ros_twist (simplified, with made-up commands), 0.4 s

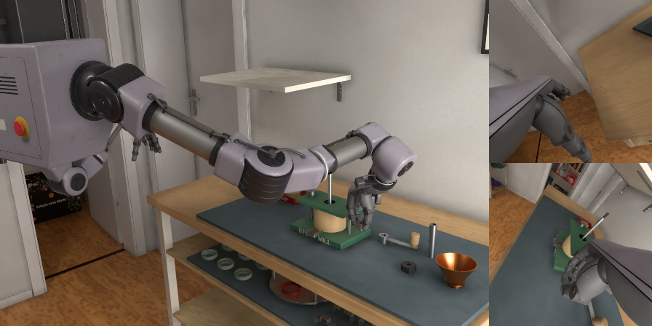R 433 -592 115, -1 0 -100, 60 80 0, 22, tips 15 29 124, 22 66 125, 5 66 125, -12 43 56, -28 40 51. L 555 281 150, 0 0 -100, -100 0 0, 96, tips 15 12 123, 26 -105 124, 5 -106 125, -16 -106 122, -40 -102 103. Base. Camera -636 -1012 641, 77 55 -30, 57 -82 -5

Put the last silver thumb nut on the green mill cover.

right_twist: {linear: {x: 0.085, y: 0.068, z: 0.066}, angular: {x: -0.01, y: 0.01, z: -0.67}}
right_gripper: {position: 0.007}
right_thumb: {thumb_x: 0.000, thumb_y: 0.000, thumb_z: 0.000}
right_index: {index_x: 0.000, index_y: 0.000, index_z: 0.000}
right_middle: {middle_x: 0.000, middle_y: 0.000, middle_z: 0.000}
right_ring: {ring_x: 0.000, ring_y: 0.000, ring_z: 0.000}
right_little: {little_x: 0.000, little_y: 0.000, little_z: 0.000}
left_twist: {linear: {x: 0.000, y: 0.000, z: 0.000}, angular: {x: 0.00, y: 0.00, z: 0.00}}
left_gripper: {position: 0.096}
left_thumb: {thumb_x: 0.000, thumb_y: 0.000, thumb_z: 0.000}
left_index: {index_x: 0.000, index_y: 0.000, index_z: 0.000}
left_middle: {middle_x: 0.000, middle_y: 0.000, middle_z: 0.000}
left_ring: {ring_x: 0.000, ring_y: 0.000, ring_z: 0.000}
left_little: {little_x: 0.000, little_y: 0.000, little_z: 0.000}
cmd_vel: {linear: {x: 0.000, y: 0.000}, angular: {z: 0.000}}
